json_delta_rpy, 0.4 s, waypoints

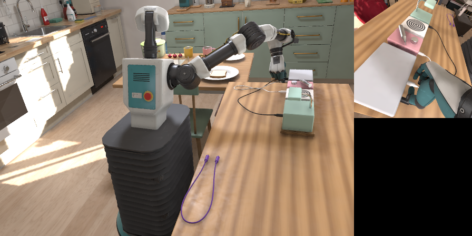R 458 -589 845, 19 -29 -94, -98 4 -21, 11, tips 18 28 106, 17 65 107, 7 44 70, -10 41 61, -22 39 55. Base. Camera -1097 -634 1468, 80 36 -47, 35 -93 -10

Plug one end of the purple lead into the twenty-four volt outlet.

{"arm": {"position": {"x": 0.1, "y": 4.3, "z": 30.9}, "grip": 0.11, "thumb": {"thumb_x": 0.1, "thumb_y": 0.0, "thumb_z": -0.1}, "index": {"index_x": 0.2, "index_y": -0.7, "index_z": 0.2}, "middle": {"middle_x": 0.0, "middle_y": -0.1, "middle_z": 3.4}, "ring": {"ring_x": 0.0, "ring_y": -1.0, "ring_z": 4.0}, "little": {"little_x": 0.2, "little_y": 0.0, "little_z": 2.5}}}
